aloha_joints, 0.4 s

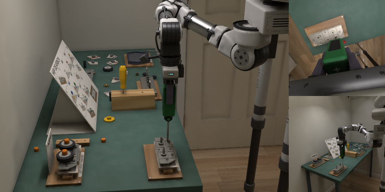R joints 49 107 -75 134 112 -90 -89, 542 117 226, 0 -2 -100, -7 -100 2, 42. Torso joints 649. Base. Camera 713 1332 781, -7 -91 -41, -100 8 -1
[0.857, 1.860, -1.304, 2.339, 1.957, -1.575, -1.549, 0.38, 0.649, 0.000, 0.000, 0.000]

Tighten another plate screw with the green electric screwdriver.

[0.865, 1.842, -1.311, 2.343, 1.949, -1.557, -1.554, 0.29, 0.649, 0.000, 0.000, 0.000]
